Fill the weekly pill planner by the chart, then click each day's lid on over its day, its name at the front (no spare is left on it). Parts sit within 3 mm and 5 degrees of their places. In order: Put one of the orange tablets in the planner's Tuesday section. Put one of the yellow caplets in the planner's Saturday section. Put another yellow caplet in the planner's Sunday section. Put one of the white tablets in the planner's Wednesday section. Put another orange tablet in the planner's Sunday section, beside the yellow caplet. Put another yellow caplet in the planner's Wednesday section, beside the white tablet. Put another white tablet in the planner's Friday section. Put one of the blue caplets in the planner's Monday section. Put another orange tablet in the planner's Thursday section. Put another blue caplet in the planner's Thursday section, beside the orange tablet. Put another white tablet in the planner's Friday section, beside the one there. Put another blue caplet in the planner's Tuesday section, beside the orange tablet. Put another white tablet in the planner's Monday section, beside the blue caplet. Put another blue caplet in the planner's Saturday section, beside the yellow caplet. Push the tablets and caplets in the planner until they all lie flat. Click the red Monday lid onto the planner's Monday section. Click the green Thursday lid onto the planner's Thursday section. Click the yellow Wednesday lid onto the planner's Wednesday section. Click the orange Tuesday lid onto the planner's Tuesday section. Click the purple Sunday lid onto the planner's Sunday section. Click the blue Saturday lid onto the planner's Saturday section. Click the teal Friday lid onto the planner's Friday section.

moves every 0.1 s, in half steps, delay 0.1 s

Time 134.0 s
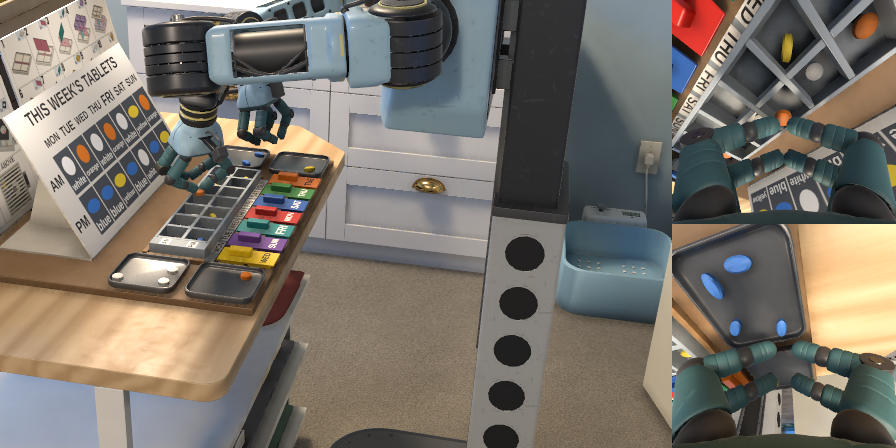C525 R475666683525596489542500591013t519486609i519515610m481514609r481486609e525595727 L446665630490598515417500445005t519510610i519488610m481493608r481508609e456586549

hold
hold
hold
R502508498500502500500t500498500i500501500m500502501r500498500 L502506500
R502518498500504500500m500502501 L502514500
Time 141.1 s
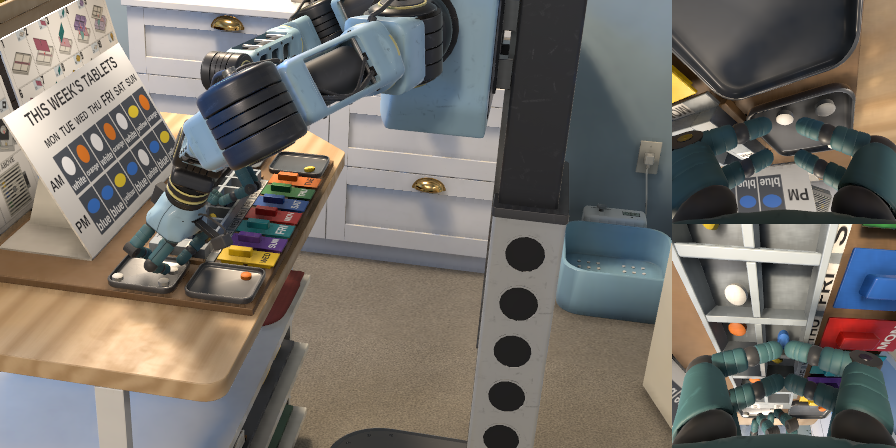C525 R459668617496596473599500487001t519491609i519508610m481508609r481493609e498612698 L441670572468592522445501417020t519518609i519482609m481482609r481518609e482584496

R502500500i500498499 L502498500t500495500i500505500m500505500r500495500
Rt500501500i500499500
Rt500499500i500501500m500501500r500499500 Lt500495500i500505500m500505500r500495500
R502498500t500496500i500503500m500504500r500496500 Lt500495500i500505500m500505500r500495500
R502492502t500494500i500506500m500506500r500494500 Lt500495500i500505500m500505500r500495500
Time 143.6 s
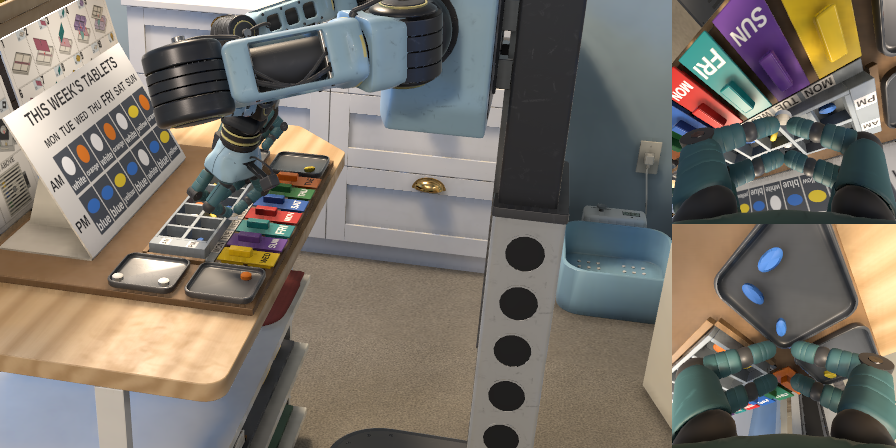C525 R468666670518596479575500566012t519486609i519514609m481514609r481486609e521599724 L462663606480596519428499431005t519510610i519488610m481493608r481508608e462585521

L521498663492526491500
L492500634493522493500
L466504602495518495500
L455508565497512496500
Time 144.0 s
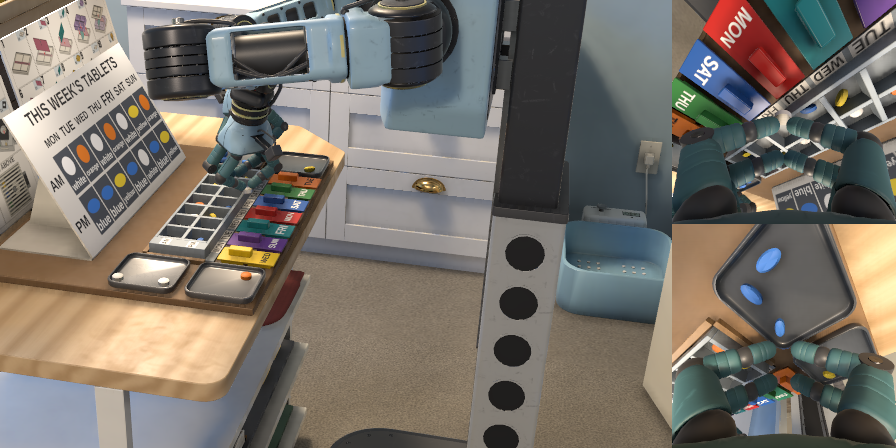C525 R469666670518596479575500566012t519486609i519514609m481514609r481486609e521599724 L464663631487598515419499441005t519510610i519488610m481493608r481508608e456587549

L458510540
L471510519
hold
hold
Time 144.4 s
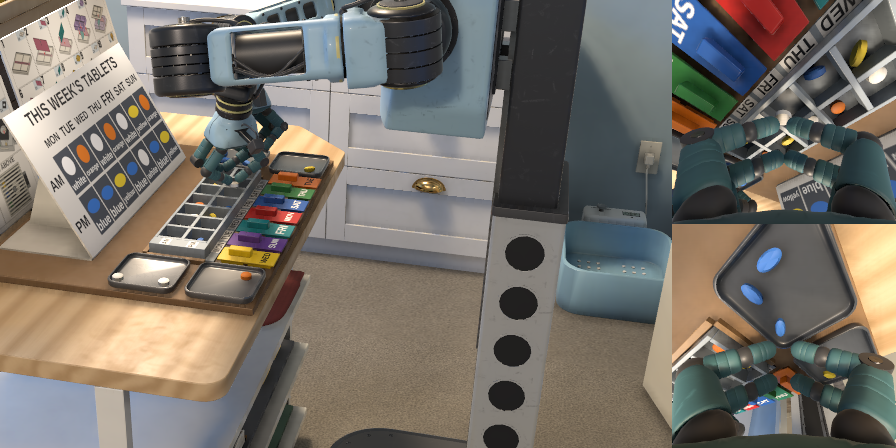C525 R469666670518596479575500566012t519486609i519514609m481514609r481486609e521599724 L459665638490598515417499444005t519510610i519488610m481493608r481508608e456588557

hold
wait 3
R501498496 L501498496
R501498494 L501498494
hold
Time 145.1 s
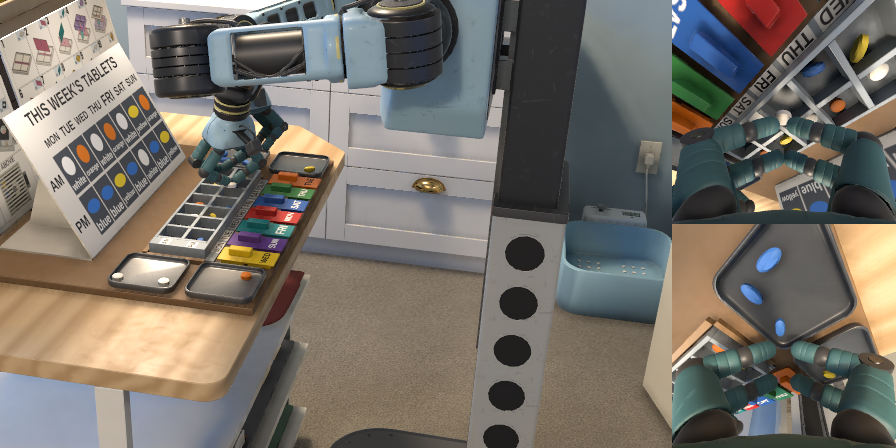C525 R469666670518596479575500566012t519486609i519514609m481514609r481486609e521599724 L458665638489598515417499444005t519510610i519488610m481493608r481508608e456589557

hold
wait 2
R500508500t500498499i500502500m500502500r500498500 L500508498
R500518500 L499516496500502498500
R500526500t500499500 L499520496
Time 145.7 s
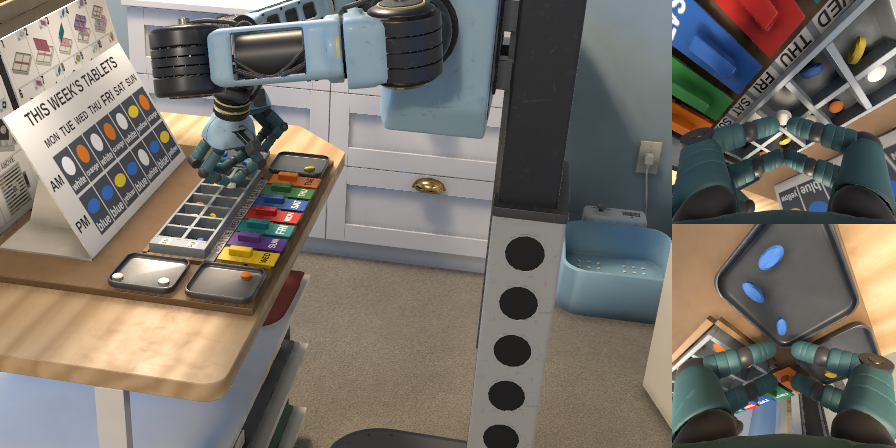C525 R468666670518596479575500566013t519485609i519514609m481514609r481485609e520599724 L458665638489598515417499444005t519510610i519488610m481493608r481508608e456589556

R500526500 L499520496
R502522500 L500514498
R502518498 L502510498
hold
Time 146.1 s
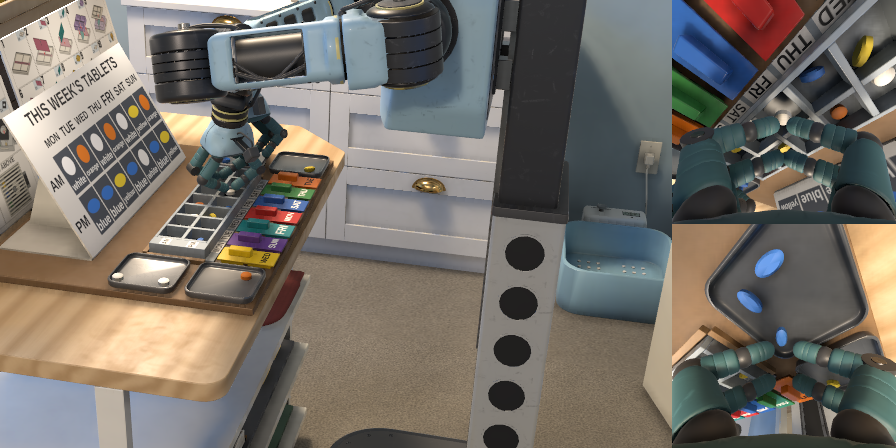C525 R468670670518596479575500566015t519484609i519516609m481516609r481484609e520601723 L457669637490598515416500445005t519510610i519488610m481493608r481508608e457591557

hold
hold
hold
R502498500t500505500i500495500m500495500r500505500 L502498500
R504498499 L500498500t500499500i500501500
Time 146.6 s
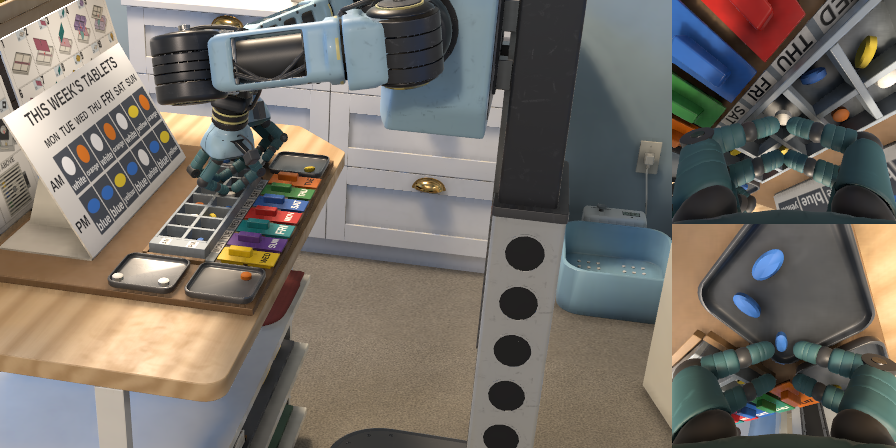C525 R468671670518596479575500566015t519484609i519516609m481516609r481484609e520601723 L458669637490598515416500445005t519510610i519488610m481493608r481508608e457591557

Rt500505500i500495500r500505500 Lt500501500i500499500m500499500r500501500
Rt500505500i500495500m500495500r500505500 Lt500504500i500496500m500496500r500504500
Rt500505500i500495500m500495500r500505500 L502492498t500505500i500495500m500495500r500505500
Rt500505500i500495500m500495500r500505500 L503484495500504500500i500498499m500495500r500505500
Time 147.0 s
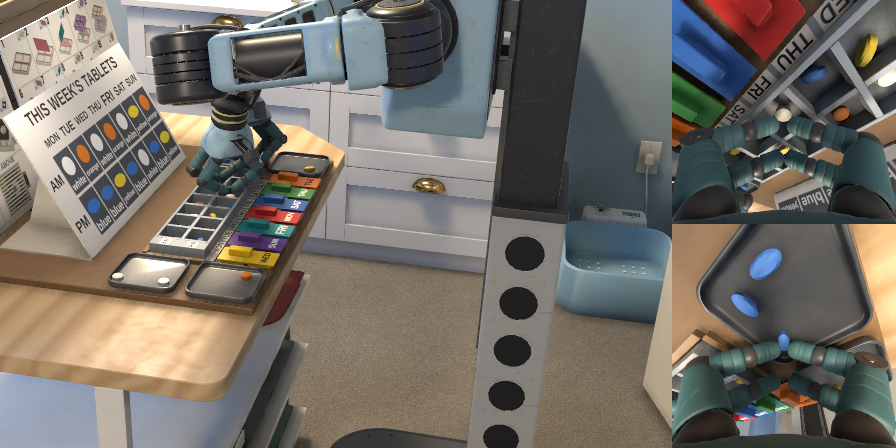C525 R469671670518596479575500566004t519490609i519510609m481511609r481489609e520601723 L457669638490598515416500445007t519511610i519487610m481492608r481509608e457591557

Rt500499500i500501500m500495500r500505500 L503474491502512502500m500496500
Rt500501498i500498498m500500499r500501499 L501468484502522502500t500501499
L499470470502538502500t500500499
Rt500503499i500497499m500499499 L500478453504556501500m500499501r500501501
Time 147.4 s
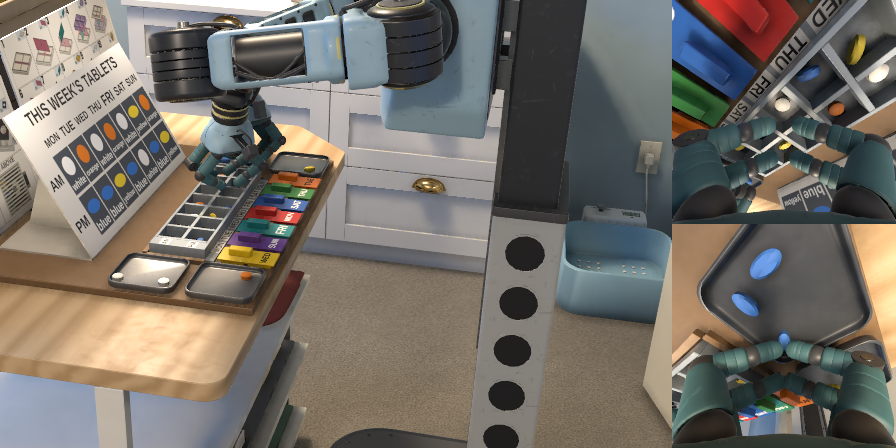C525 R469671670518596479575500566001t519492609i519509609m481507609r481493610e520601723 L458666637491598516414500449013t519515610i519485610m481487608r481513608e456589555

Ri500497499m500499499r500501499 L499486437506572501500e499478425
L499492425506586501500
R500494498 L498494419506594501500
R501484496 L499498417508598499500
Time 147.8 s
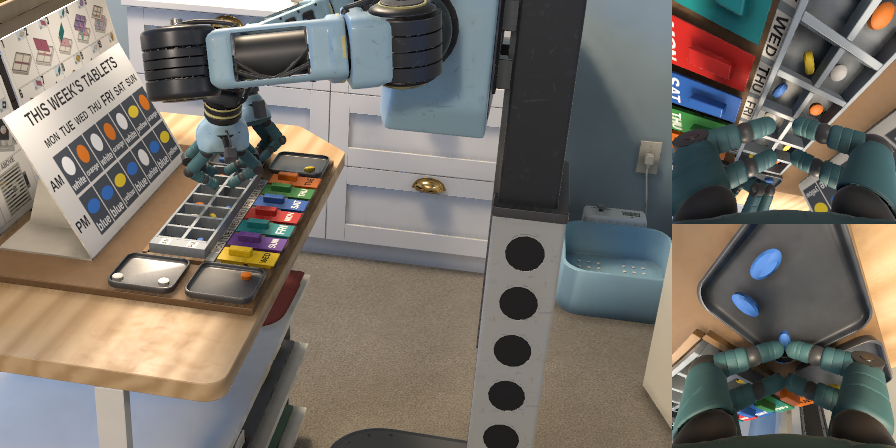C525 R468671670518596479575500566001t519492610i519509610m481507608r481493609e520601723 L457663629496598521402500481013t519515609i519485609m481486609r481514609e456586544

R505468493500502500500 L499498415508598499500
R512456486500506500500 L498498411508600497500
R533454468500514500500 L500498409508600497500
R553462444500524498500 L497498407507600495500
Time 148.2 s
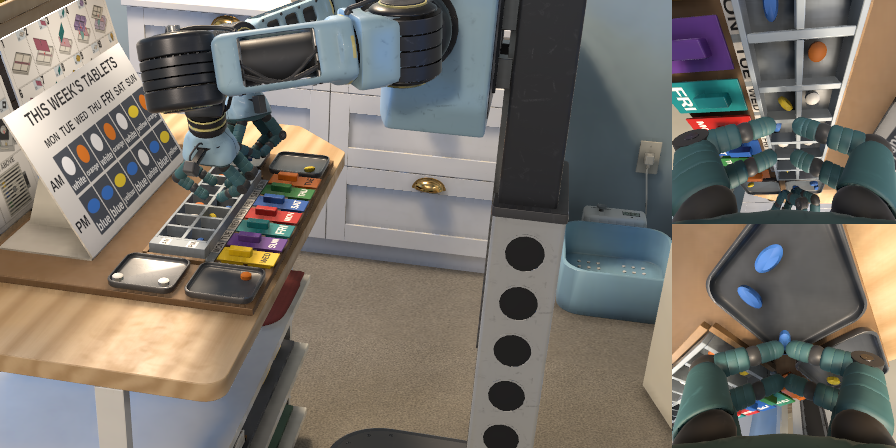C525 R469667669518596479576500565001t519492610i519510610m481507608r481493609e521600724 L457663616508597524406500533013t519515609i519485609m481486609r481514609e458585530

R562474407500534498500 L497498405505600495500
R559486375500544498500e479518484 L495498403505600495500
R534494350500548498500e444532459 L494498401505600493500
R504498333500552500500e417542434 L492498400503600491500
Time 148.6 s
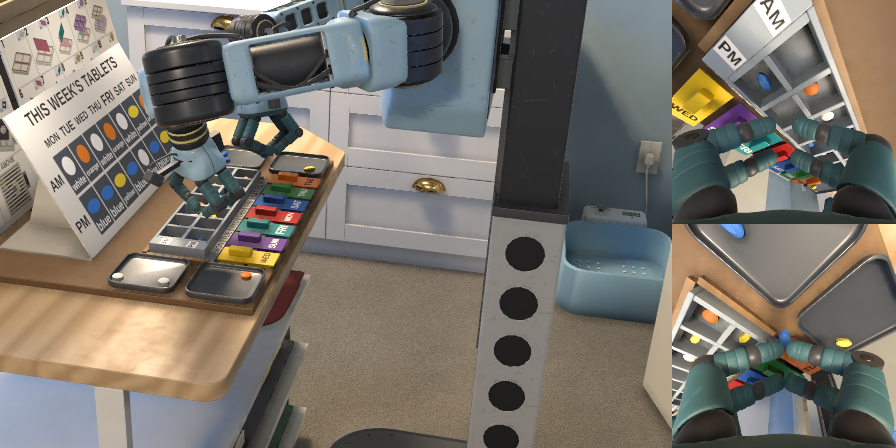C525 R477663657514596477585500553001t519492610i519510610m481507608r481493609e522600724 L457662601522596519436500577013t519515609i519485609m481486609r481514609e462585521

R478498325500554500500 L488498399503600491500
R466498321498554500500 L485498397501600492500
R461498320498556500500 L485498397499602492500
R458498323498554500500 L483498397497602492500
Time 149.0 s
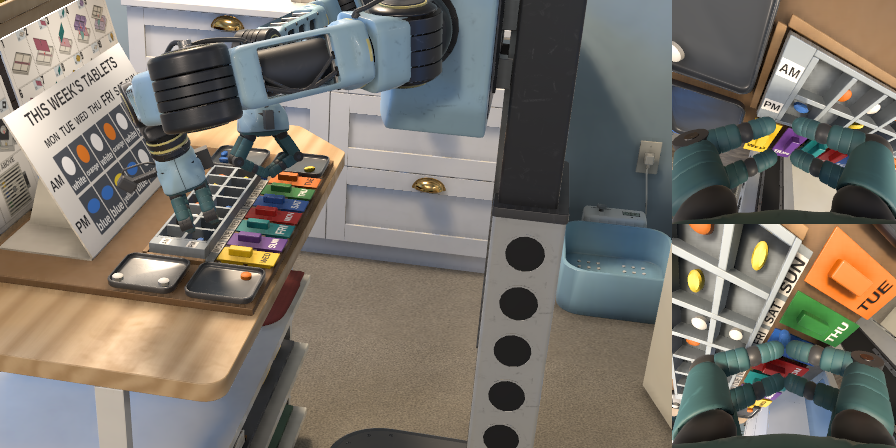C525 R475663631508596475596499527001t519493610i519510610m481507608r481493609e508607712 L455662585533594506484499599013t519515609i519485609m481486609r481514609e465584515

R452498336498552502500 L482498400497600492500e503486493
R443498356498548502500 L478498402497594492500
R430498395498542502500 L480502412495582495500
R421502433498534502500 L482508424495568497500
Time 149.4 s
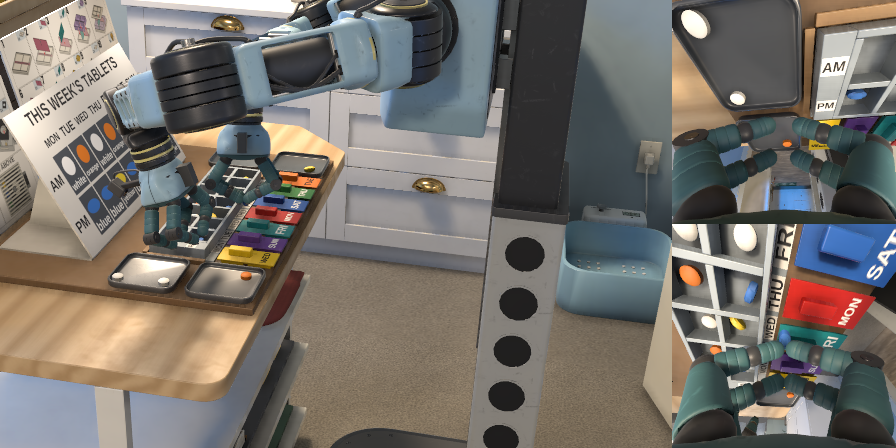C525 R468663605501596473600499499001t519493610i519510610m481507608r481493609e495612691 L452662569535593487537499593013t519515609i519485609m481486609r481514609e466582513

R429506466498524502500 L485512442495548497500
R444510484498516502500 L490514457496532499500
R465508496 L493510475
hold
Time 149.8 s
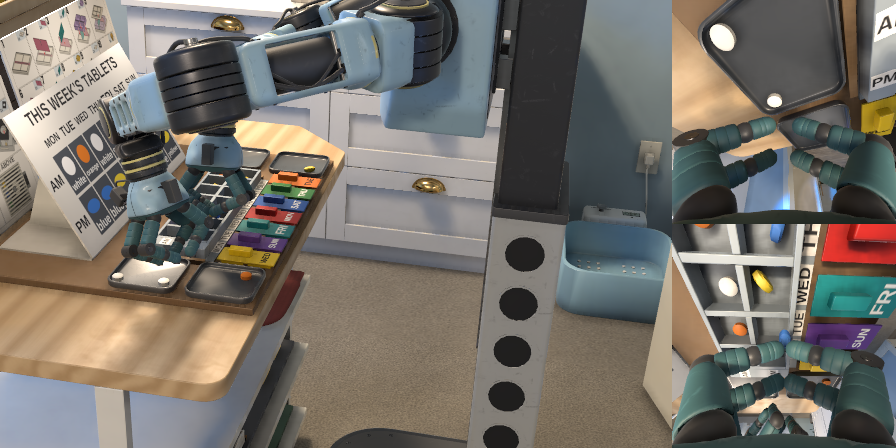C525 R456664596497596473599499484001t519493610i519510610m481507608r481493609e491612680 L449664558531592476563499578013t519515609i519485609m481486609r481514609e467582511

L501502496
hold
hold
Rt500501499i500496497
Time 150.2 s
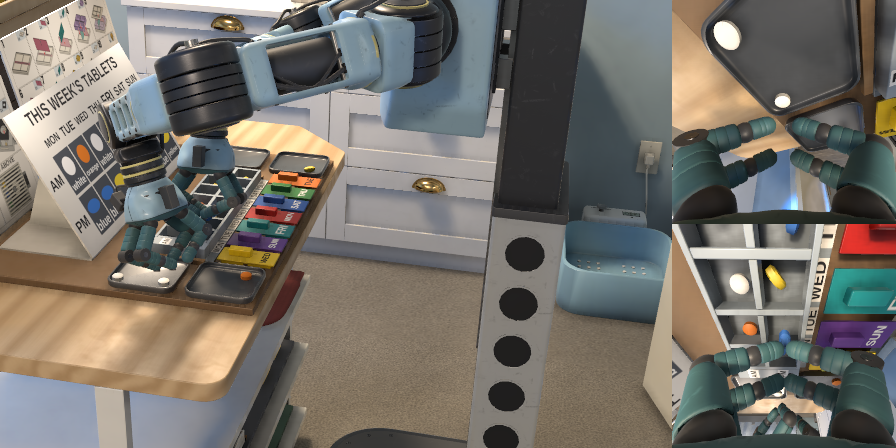C525 R454664596496596473598499482001t519493610i519510610m481507608r481493609e491612679 L449665556530592474566500575013t519515609i519485609m481486609r481514609e468582510

hold
hold
L503498504
R503500504 L503498506
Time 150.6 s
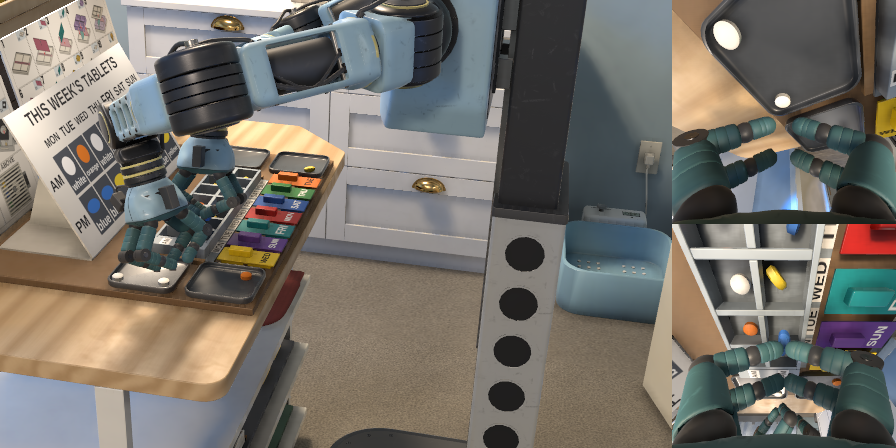C525 R454664596496596473598499482001t519492610i519509610m481507608r481493609e491612679 L449665556530592474566500575013t519515609i519485609m481486609r481514609e468582510

L503498506
hold
hold
hold
R502506502 L502508502t500503500i500497500m500496500r500504500
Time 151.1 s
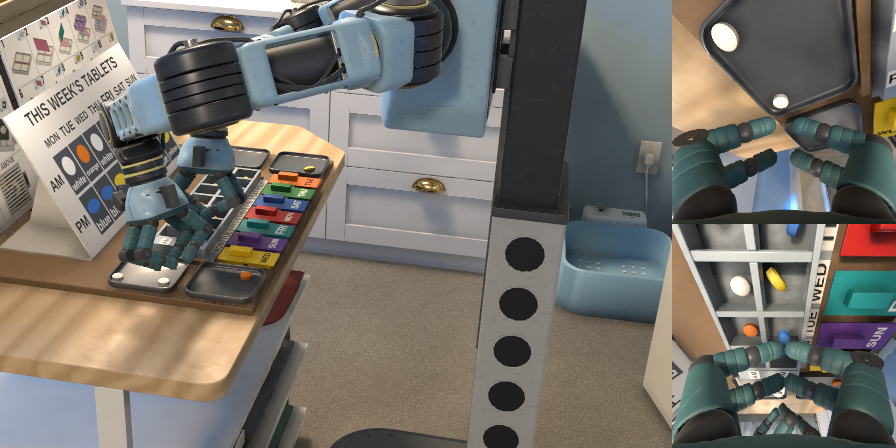C525 R454664596496596473598499482001t519492610i519509610m481507608r481493609e491612680 L449665557530592474566500575013t519515609i519485609m481486609r481514609e467582511

R502512502500500502500 L500516502
R502518502 L500524500t500503500
R502518502 L500526500
R502514502 L502522500
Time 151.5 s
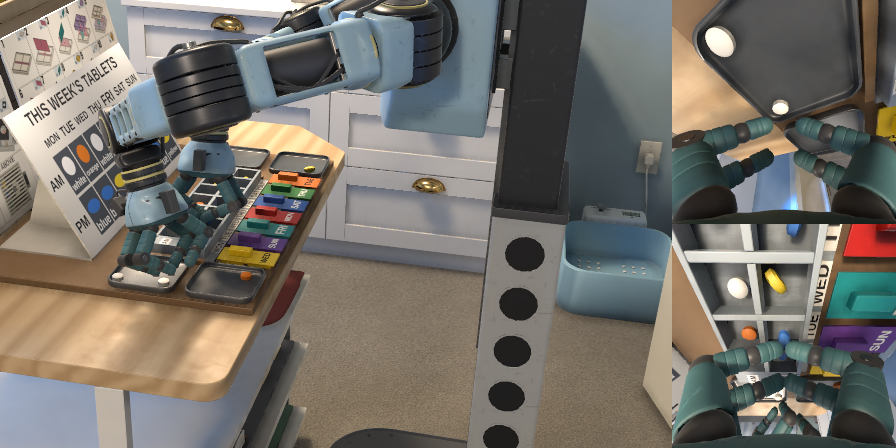C525 R454666596495596473598500482001t519492610i519509610m481507608r481493609e491613680 L449667557530592474566500575019t519518609i519483610m481482609r481518609e467583511

L502516502
L502510502
hold
hold
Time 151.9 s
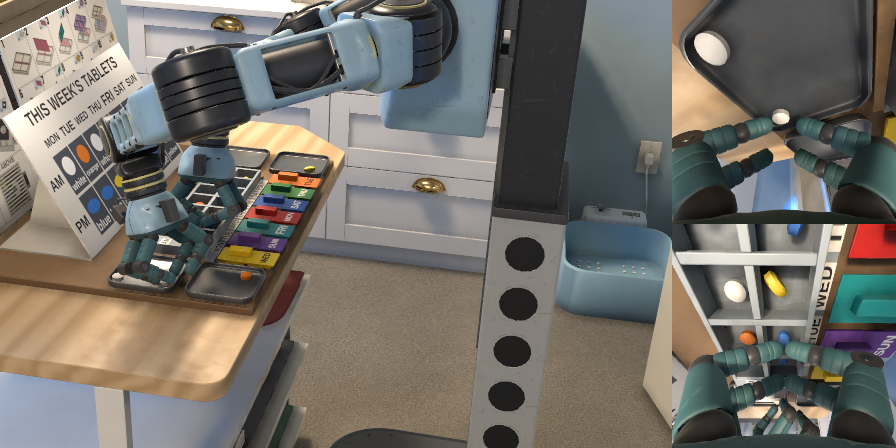C525 R454668596495596473598500482001t519492610i519509610m481507608r481493609e491613679 L449670557530592474566500575020t519518609i519482610m481482609r481518609e467584512

R502500502
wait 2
R502500500i500498499 L502498502t500495500i500506500m500505500r500495500
Rt500501500i500499500r500499500 L503498504
Rt500498500i500502500m500502500r500498500 Lt500495500m500505500r500495500
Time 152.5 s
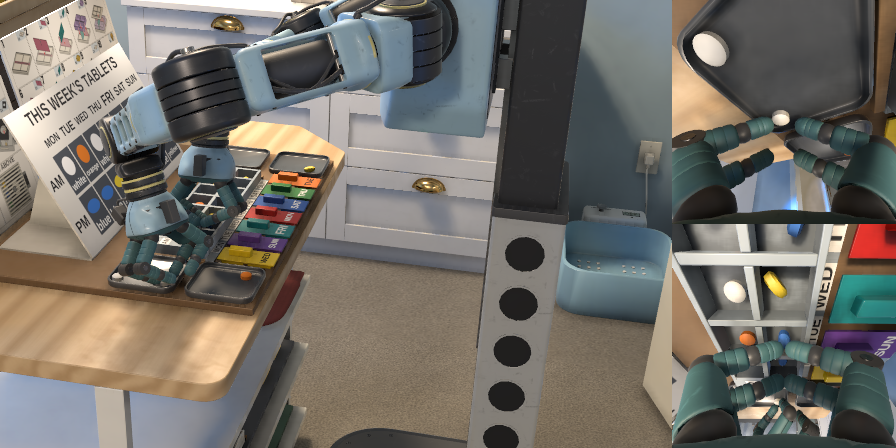C525 R454668596495596473598500482001t519492610i519509610m481507608r481493609e491613679 L449670557530592474566500575015t519516609i519485610m481484609r481516609e467585512

R502498500t500495500i500505500m500505500r500495500 Lt500495500i500506500m500505500r500495500
R502492502t500493499i500506499m500506500r500494500 Lt500495500i500505500m500505500r500495500
R503484504500498500500i500504499 Lt500495500i500506500m500505500r500495500
R504476511500494500500 Lt500500499i500500499m500505500r500495500
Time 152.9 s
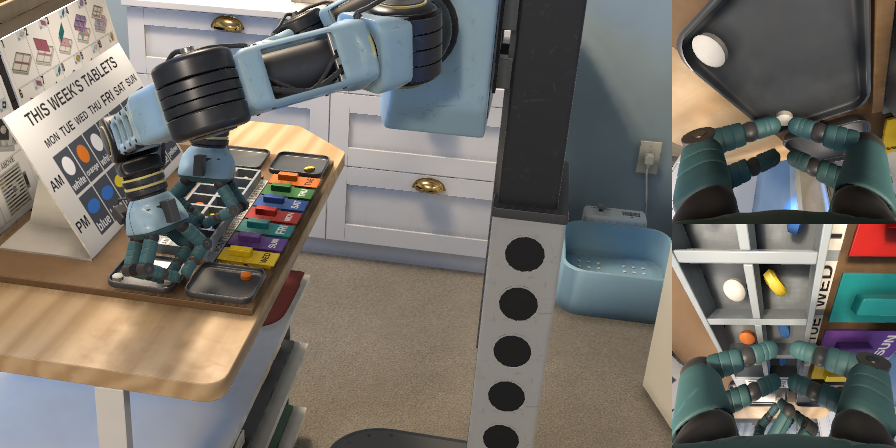C525 R454668596495596473598500482011t519487609i519514609m481512608r481488609e491613679 L449670557530592474566500575006t519511610i519489610m481490609r481510609e466585512

R504470522500488500500m500502501r500498500 Lm500505500r500495500
R506474544500478500500 Lt500497498i500504497m500501499r500499499
R508478566500464500500t500501500 Lt500497499
R509488594500450500500
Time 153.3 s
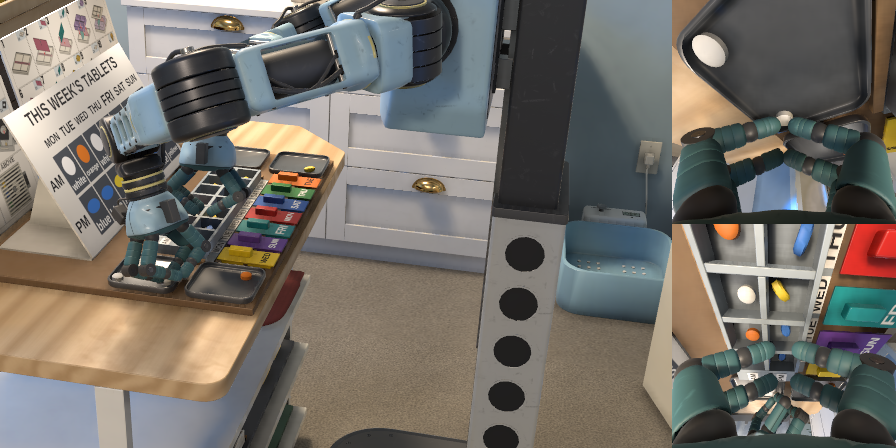C525 R454664600497596473599500490013t519485609i519515609m481514609r481486609e491612682 L449670557530592474566500575006t519511609i519489610m481493609r481507610e466585512

R511494616500436500500 L502498502
R513498638500422500500 L502492500
R514498654500414500500 L502484500
R514498664500408498500 L502472502502494502500
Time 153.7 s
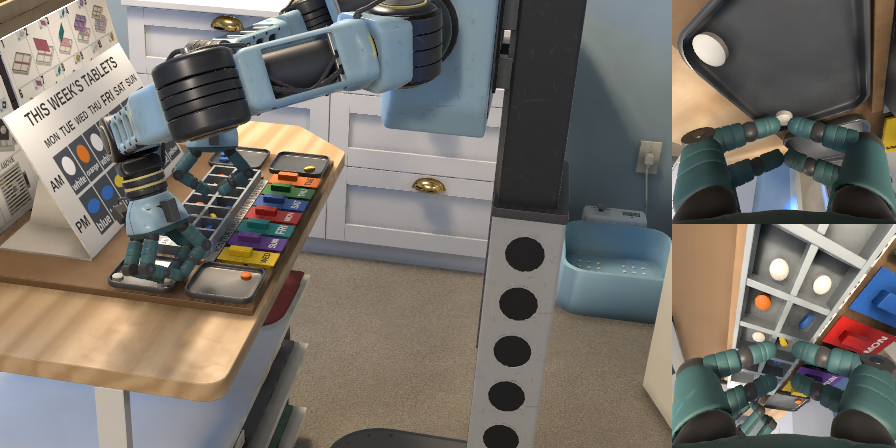C525 R456663618506596473597501524012t519486609i519515609m481514609r481486609e495609694 L449670557530592474566500575006t519511610i519489610m481492609r481507609e467584512

R515498670500408498500 L503464508503484504500
R513498670502408498500 L507464515503464506500
R512500669502408498500 L508470523505444507500
R511500659502414498500 L510476533506426511500
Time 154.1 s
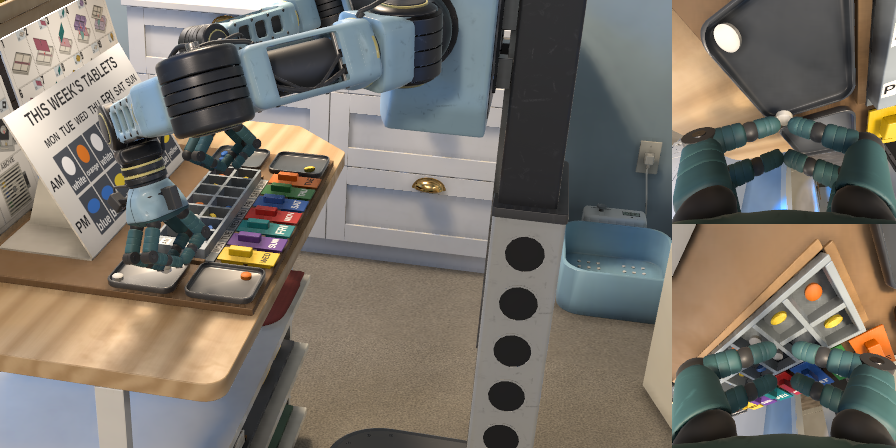C525 R458663644517596479574501567012t519486609i519515609m481514609r481485609e502604708 L449665558530593479557500582005t519511610i519489610m481492609r481507609e468583510

R508500647502422498500 L511480541506412513500
R507504627500436500500 L512484545505404515500e516492479
R505510605500450500500 L511488549503402516500
R504516579502466500500 L507490550501402516500
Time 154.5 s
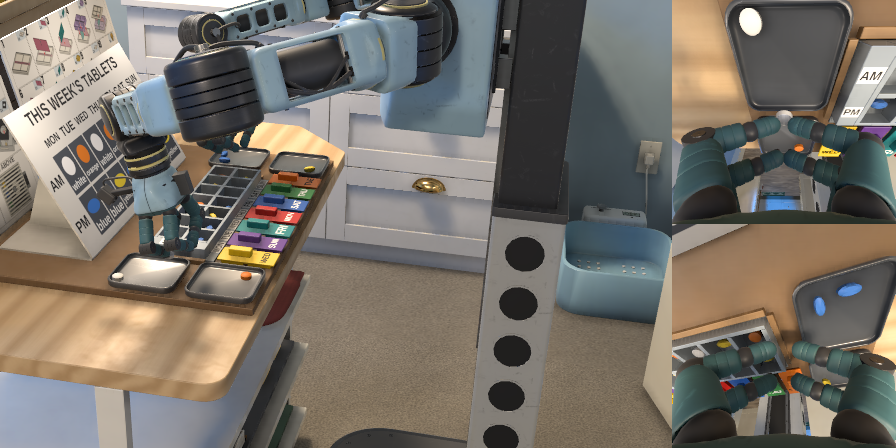C525 R459663666525596488542501591012t519486609i519515609m481514609r481485609e507600716 L451662565529596495514500599005t519511610i519489610m481492609r481507609e471582506

R504516554502480500500 L505494550499404516500
R501512530 L502496546497412515500
L503496540496424513500
L502496532497442509500
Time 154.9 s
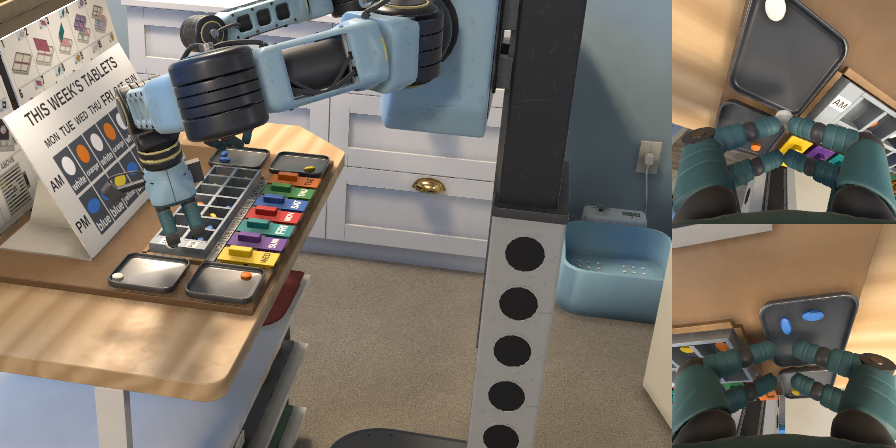C525 R459665675526596491531501595012t519486609i519515609m481514609r481485609e510599718 L451661573520598507465501594005t519511610i519489610m481492609r481507609e472581504

R502500502 L502498522499460506500
L503498514
hold
hold
